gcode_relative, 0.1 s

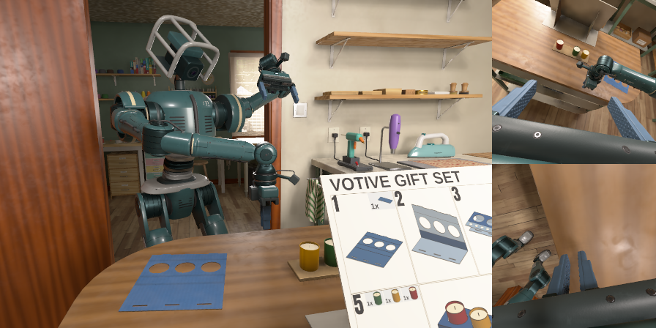R 538 15 33, 0 0 -100, 91 -42 0, 14. L 384 215 401, 68 -32 -66, -33 -94 11, 110. Base. Camera 1169 -511 362, -79 58 -18, 59 81 -1

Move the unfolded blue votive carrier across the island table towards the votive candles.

T1 G91 G1 X-0.1 Y-2.9 Z0.6 A0.0 B0.0 C0.9 S14.0
